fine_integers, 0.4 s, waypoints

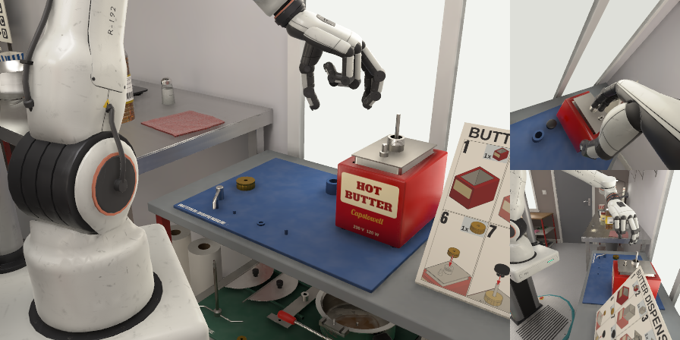R 588 301 273, 11 0 -99, 84 -54 10, 85, tips 21 16 176, 34 121 178, 9 124 178, -14 57 94, -30 55 85. Base. Camera 69 -598 552, 32 86 -39, 94 -35 -3
58786,30064,27282,26998,14831,1483,8548,2134,1573,17638,3361,12125,17813,873,12378,17759,-1404,5667,9411,-2999,5531,8464,0,0,0

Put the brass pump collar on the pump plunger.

54344,35942,21279,25335,17990,1020,6604,2108,2372,17634,3361,10925,17816,871,11094,17765,-1412,5718,9360,-3038,5571,8449,8,-15,3
